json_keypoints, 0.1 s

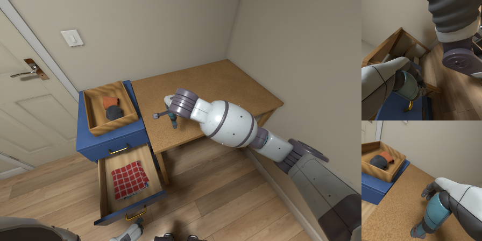R 603 76 963, 9 3 -100, 94 32 10, 99, tips 21 -2 153, 30 117 155, 5 117 155. L 148 246 547, 34 10 -93, -62 77 -14, 0, tips 21 -51 152, 30 -65 154, 6 -64 154. Base. Head 3 52. Camera 157 5 1492, 62 4 -78, 6 -100 0
{"right": {"points": [592.3, 73.4, 1082.0, 547.3, 57.6, 956.9, 659.3, 95.2, 968.2], "thumb": [21.3, -1.8, 153.1], "index": [29.9, 117.3, 154.8], "middle": [5.3, 117.4, 154.6]}, "left": {"points": [106.3, 233.7, 659.4, 141.5, 253.9, 546.0, 153.9, 238.5, 548.9], "thumb": [20.7, -50.8, 152.3], "index": [30.0, -65.4, 154.4], "middle": [5.6, -64.1, 153.6]}, "base": [0.0, 0.0, 0.000], "head": [0.060, 0.901]}

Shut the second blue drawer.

{"right": {"points": [592.6, 73.4, 1082.0, 547.6, 57.6, 956.9, 659.6, 95.2, 968.2], "thumb": [20.9, -2.4, 153.1], "index": [29.8, 117.3, 154.7], "middle": [5.3, 117.6, 154.6]}, "left": {"points": [111.7, 236.4, 652.7, 146.8, 256.9, 539.3, 159.1, 241.5, 542.1], "thumb": [21.7, -52.8, 152.0], "index": [29.8, -63.0, 153.5], "middle": [5.6, -63.4, 153.3]}, "base": [0.0, -0.1, 0.000]}
